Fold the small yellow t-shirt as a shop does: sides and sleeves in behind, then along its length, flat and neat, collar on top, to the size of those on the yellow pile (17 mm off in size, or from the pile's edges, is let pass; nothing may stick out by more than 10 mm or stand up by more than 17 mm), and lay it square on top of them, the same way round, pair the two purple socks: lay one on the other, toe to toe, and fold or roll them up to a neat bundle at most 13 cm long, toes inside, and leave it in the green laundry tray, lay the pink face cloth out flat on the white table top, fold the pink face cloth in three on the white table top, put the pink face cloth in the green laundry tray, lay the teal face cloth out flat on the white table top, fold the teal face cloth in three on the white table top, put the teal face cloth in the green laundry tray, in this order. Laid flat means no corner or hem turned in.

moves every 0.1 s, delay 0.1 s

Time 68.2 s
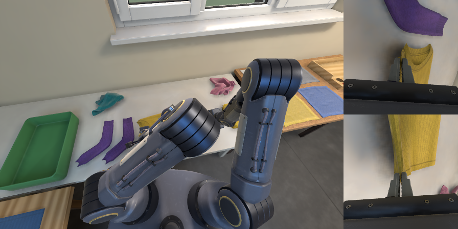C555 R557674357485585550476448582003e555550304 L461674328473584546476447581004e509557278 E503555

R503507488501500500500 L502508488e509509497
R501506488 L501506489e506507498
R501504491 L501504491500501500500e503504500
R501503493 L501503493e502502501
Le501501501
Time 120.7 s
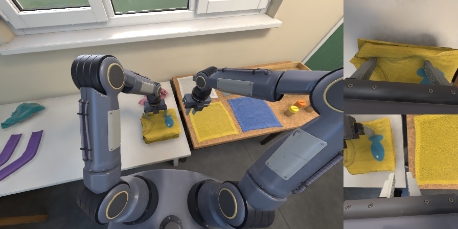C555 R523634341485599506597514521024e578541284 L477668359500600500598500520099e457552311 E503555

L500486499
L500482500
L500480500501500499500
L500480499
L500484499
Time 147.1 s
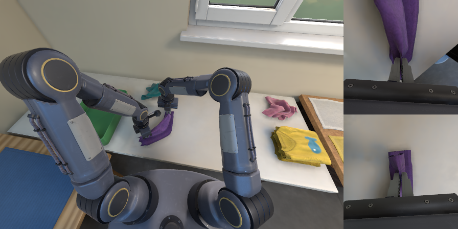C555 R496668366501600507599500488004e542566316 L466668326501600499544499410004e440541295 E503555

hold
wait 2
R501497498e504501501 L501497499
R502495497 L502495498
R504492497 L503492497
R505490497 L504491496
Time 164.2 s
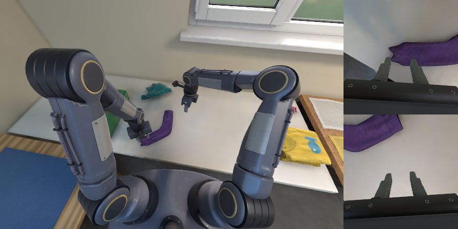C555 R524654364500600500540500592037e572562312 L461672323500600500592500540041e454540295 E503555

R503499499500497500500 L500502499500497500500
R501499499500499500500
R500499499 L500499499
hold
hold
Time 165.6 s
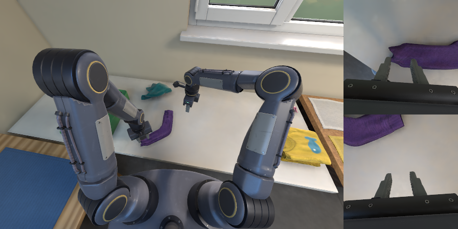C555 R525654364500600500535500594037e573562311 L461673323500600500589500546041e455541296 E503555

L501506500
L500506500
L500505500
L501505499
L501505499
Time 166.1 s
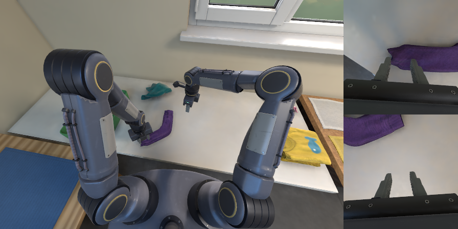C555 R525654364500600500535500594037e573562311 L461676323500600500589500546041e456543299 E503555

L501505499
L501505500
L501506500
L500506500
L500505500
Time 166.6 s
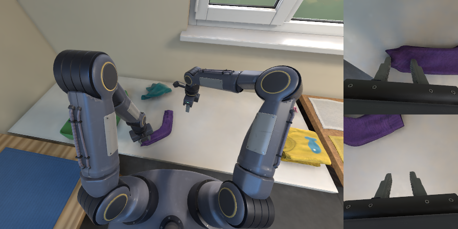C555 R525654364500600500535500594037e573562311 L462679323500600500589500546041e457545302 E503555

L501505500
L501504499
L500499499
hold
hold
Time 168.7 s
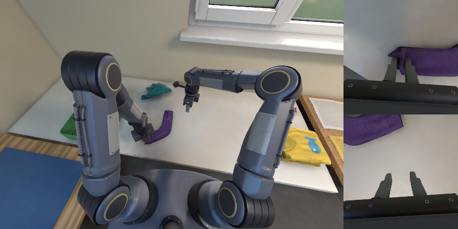C555 R525654364500600500535500594037e573562312 L464681325500600500589500546015e459546304 E503555

L503502501500500500493
L503502500
hold
hold
hold
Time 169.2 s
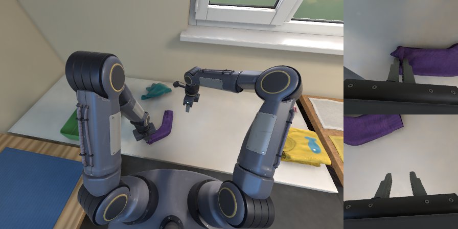C555 R525654364500600500535500594037e573562312 L465681325500600500589500546006e460547304 E503555

R502499499 L501499499
R505499498500499500500 L502496500
R509498497 L503493501
R511498496500498500500 L505489502
R513498496500498500500 L506486502
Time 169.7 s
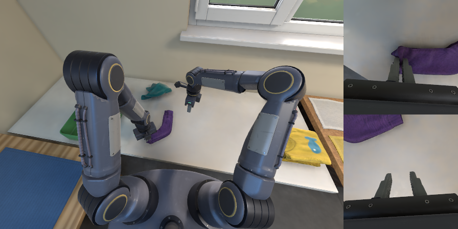C555 R528654364500600500534500594037e574562310 L466679326500600500589500546006e460546303 E503555

R514498495500497500500 L507485502501499500495
R515498495500497500500 L508485503501498500500
R515498495500497500500 L509486504500497500500
R514498496500498500500 L510487505500496500500
R513498496500498500500 L511487505500495500500
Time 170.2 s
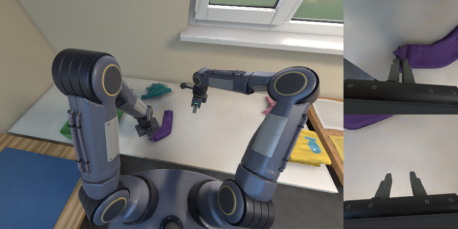C555 R535653362500600500529500596037e579560307 L470671328500600500587500548004e461542297 E503555

R514498496500498500500 L511488504499494501500
R515498496500497500500 L512490505499493502500
R516498496500497500500 L514492506498492503500
R516498495500497500500 L515492506497492504500
R517498495500497500500 L514494507496491506500
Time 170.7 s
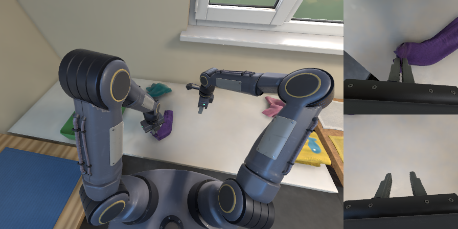C555 R543653360500600500525500597037e584559304 L477666331497600498581504559004e467540293 E503555

R517498495500497500500 L512497508495491506500
R519498495500498499500 L511500510494491507500
R519498494500497499500 L509503511493492507500
R515498495 L509505512493492507500
R510498497500498500500 L508506512493492507500
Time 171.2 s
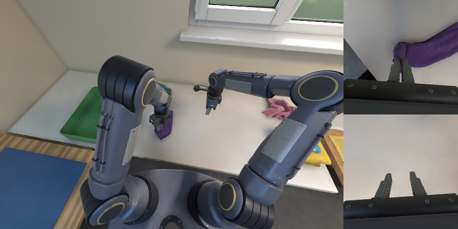C555 R553652358500600500520500598037e588557299 L483666336486598486570520569004e478546296 E503555

L507508511493493507500
R501499499 L507510510492494507500
L507512508492495506500
L506513507492495506500
L504513506494496505500
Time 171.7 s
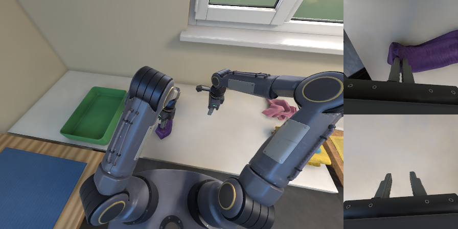C555 R554652357500600500519500598037e589557297 L487671342476592470558538572004e488559305 E503555

L503512505496498504500
L502509502497499502500
L501506501498499502500
hold
L499501500499500500500
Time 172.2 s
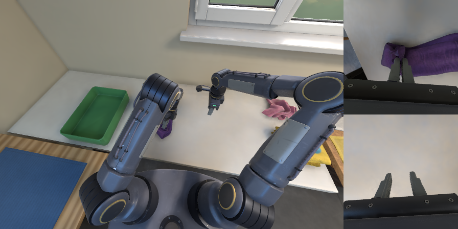C555 R554652357500600500519500598037e589557297 L489676344472588463553547571004e492568311 E503555

L499499499
hold
hold
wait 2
L498500499
hold
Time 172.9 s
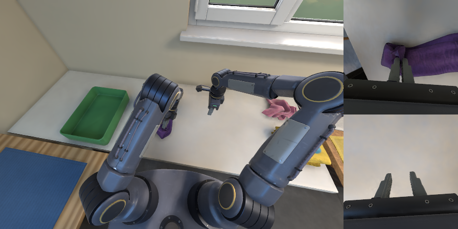C555 R554652357500600500519500598037e589557297 L488676344472588462553547571004e492569312 E503555

hold
hold
L500498499501500500518
L500497499
L499497499
L499497499
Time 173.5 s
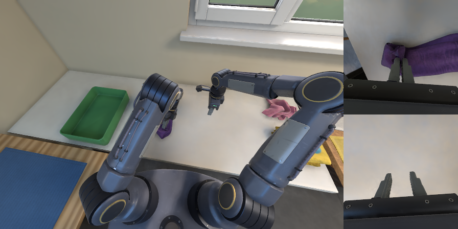C555 R554652357500600500519500598037e589557297 L488676344472589463553546571004e492568311 E503555

hold
hold
hold
hold
L501498501
L502496504
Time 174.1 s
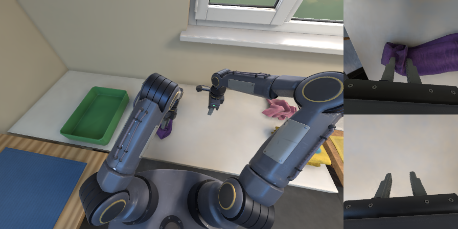C555 R554652357500600500519500598037e589557297 L488675344472589463553546571022e492568311 E503555

L503493505
L504492506
L505490507
L504488506
L502489503501501499500
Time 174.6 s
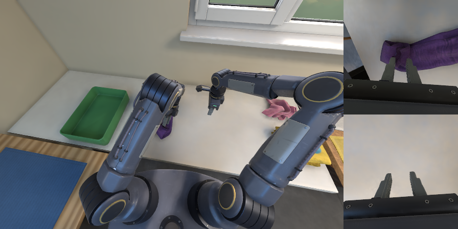C555 R554652357500600500519500598037e589557297 L491671348472589463553546571022e491568311 E503555

L500490500503502497503
R497499500 L498489499505504496500
R496499501 L495486499507505494506
R493499502 L493484499508506493500
R491499503 L491482500509507492503
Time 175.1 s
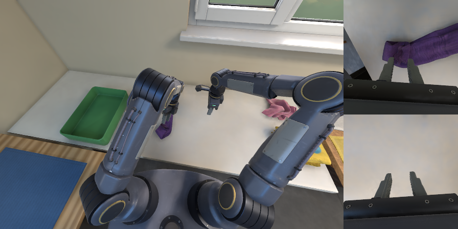C555 R554652358500600500519500598037e589557298 L490665348477593472560537571028e489561307 E503555

R489499503 L490483500509507492500
R488500503 L488484500509508492505
R485500504501499500500 L485485500507509493500
R482501505 L481485500504510495506
R477503506500499500500 L476486500503510496500
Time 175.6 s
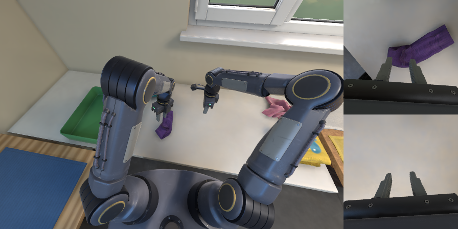C555 R547652360500600500518500598037e586558301 L484657349487598488574518565042e478548299 E503555

R473505506500498500500e488511517 L473487499503511495505
R469507507 L469487499503511495500
R467508507500499500500 L467487499502511496505
R465508508500499500500 L466488499502510496500
R465509508 L466490498503510496506
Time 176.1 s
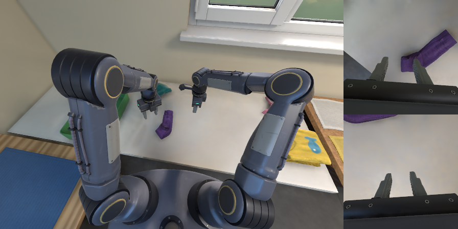C555 R533656364501600500516500599037e579563309 L469650349493600494586509550052e463540294 E503555

R466509508501499500500 L467491498503511496500
R466510507501498500500 L468491499503511496505
R469510507 L471493499502510497500
R470510507 L473494500501510498506
R472511506500499501500 L475495500501510499500
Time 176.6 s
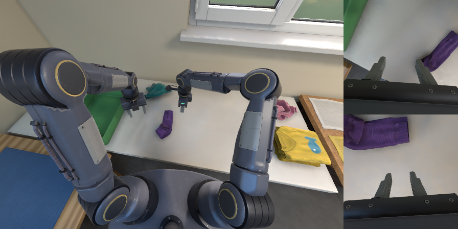C555 R516661369501600500514500599037e567569317 L453646348500600500594500533069e448537289 E503555

R473512506 L476495500501510500505
R473513506 L477495500500510500500
R474514505 L478496500500510500504
R477514504501499500500 L480497500500509500500
R480513504e483517508 L483497500500507500500
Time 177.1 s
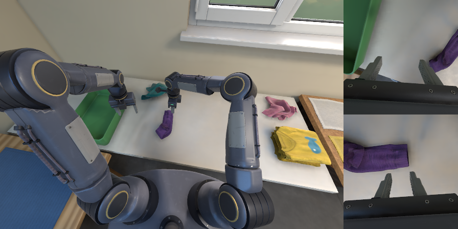C555 R501668372500600500513500599037e555576323 L441644349501600500599499515078e440537287 E503555

R485509503 L488498500500505500500
R490506501500500500500 L492499499500504501500
R495502500 L497499499
L500499499500501500503
hold
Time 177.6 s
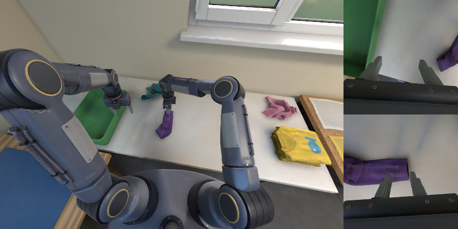C555 R495672373501600500512500599037e549582325 L436644349500600500600500508078e437537287 E503555

hold
hold
hold
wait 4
R502499499 L502499499
hold
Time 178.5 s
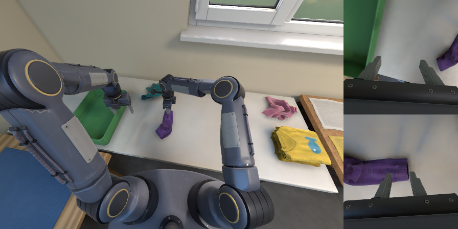C555 R495672373500600500512500599037e549582325 L436644349500600500600500507081e437537287 E503555

hold
hold
R500503499500500500497
R500507499500500500496
R500509500
R500509500
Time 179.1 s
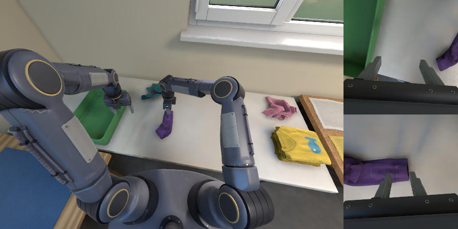C555 R496673373500600500512500599037e549583326 L436644349500600500600500507081e437537287 E503555

R500509499
R500509499
R500505499
R500501499500500500497
R500499499500500500496
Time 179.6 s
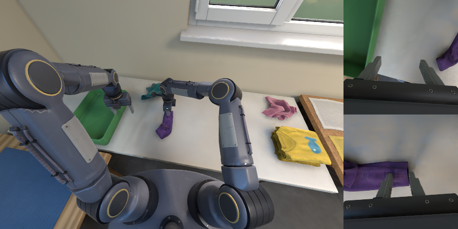C555 R495678374500600500512500599033e548585326 L436644349500600500600500507081e437537287 E503555

R501499499500500500509
hold
hold
R500499499
hold
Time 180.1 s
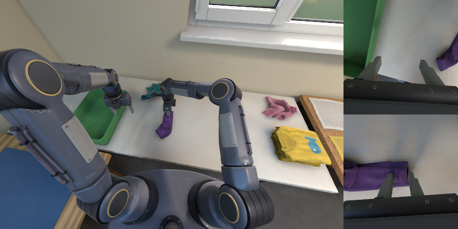C555 R495678374501600500512500599032e548585326 L436644349500600500600500507081e437537287 E503555

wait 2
R501501499
R501503499
R501504499
R500504499
R500504499
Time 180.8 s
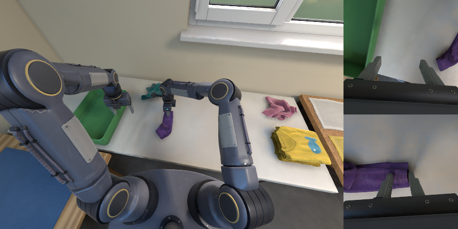C555 R495679374501600500512500599032e548586327 L436644349500600500600500507081e437537287 E503555

R501504499
R501504499
R501504499
R501499499
hold
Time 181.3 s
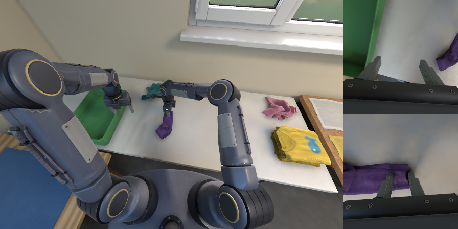C555 R495681374500600500512500599032e548587327 L436644349500600500600500507081e437537287 E503555

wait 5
R500501499
hold
R501502499
R501502499500500500495
R500502498
R500502497500500500490
R500502496
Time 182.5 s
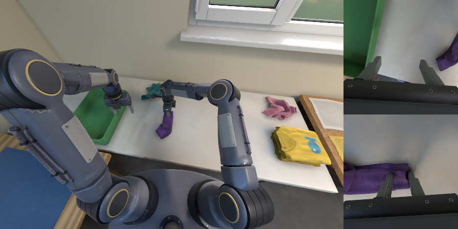C555 R495681374501600500512500599032e548587327 L436644349500600500600500507081e437537287 E503555

R500502495501500500490
R501502496501500500496
R501502496500500500493
R501502496
R500502496500500500493
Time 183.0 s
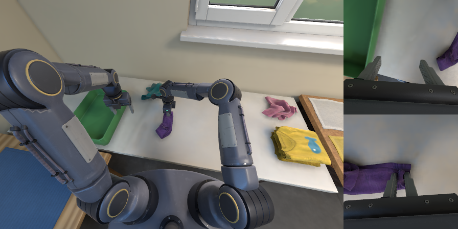C555 R495680372500600500512500599015e548586327 L436644349500600500600500507081e437537287 E503555

R500503495500500500493
R501502496
hold
hold
R501503498
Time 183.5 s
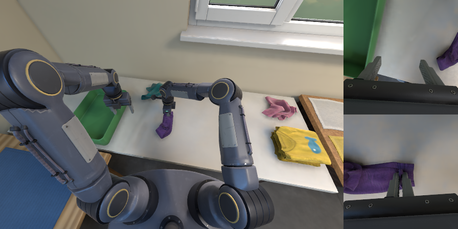C555 R495681371500600500512500599006e548585327 L436644349500600500600500507081e437537287 E503555

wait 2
R500500497
R500497497
R500492496
R500487495500499500495
R500484494
R499483493500500500500
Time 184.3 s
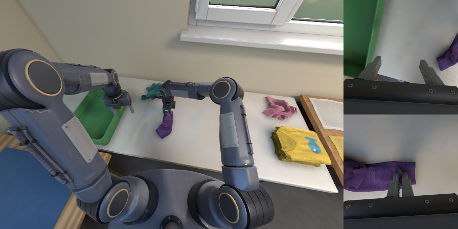C555 R495678370500600500512500599005e549583326 L436644349500600500600500507081e437537287 E503555

R499483492
R499484491500501500500
R499484490500502500500
R499484488500503500500
R499485487500504500500
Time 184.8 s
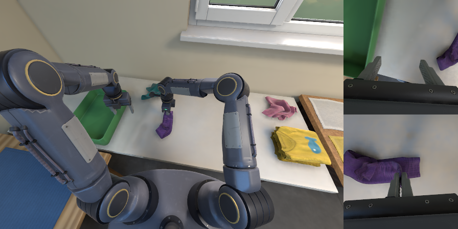C555 R494670366500600500513500599003e550576323 L436644349500600500600500507081e437537287 E503555

R500487486500504500500
R499488485501504500500
R499490484504505499500
R499492483506506499500
R499493482507506498500
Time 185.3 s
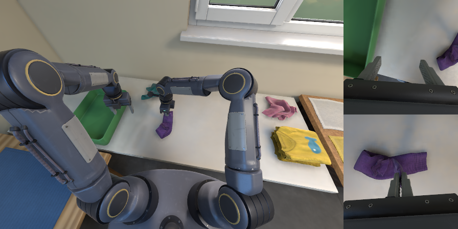C555 R493663359501600503520497598003e551568319 L436644349500600500600500507081e437537287 E503555

R499493481508507498500
R498495481509507498500
R497498482510507497500
R496500483510507496500e481488488
R493502484510508496500
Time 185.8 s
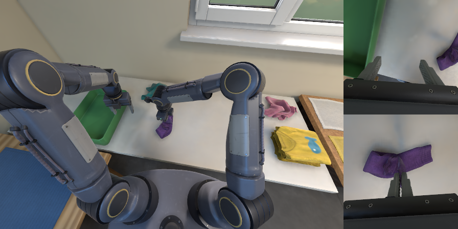C555 R492661350506598517531482593003e546558311 L436644349500600500600500507081e437537287 E503555

R492505485511508496500
R491507486511507495500
R491508487511507495500
R492509488511507495500
R493511487511506495500
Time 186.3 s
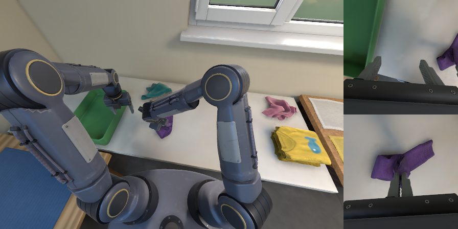C555 R488664343517593534541462583003e531555305 L436644349500600500600500507081e437537287 E503555

R495512489511505494500
R496514490511505494500
R496513492509504495500
R497511494507503496500
R498509495505502497500
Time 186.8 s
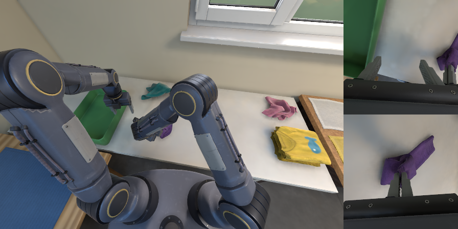C555 R485670338530582548543443570003e513559299 L436644349500600500600500507081e438537287 E503555

R499507496504501498500
R500503498502500499500
hold
hold
hold
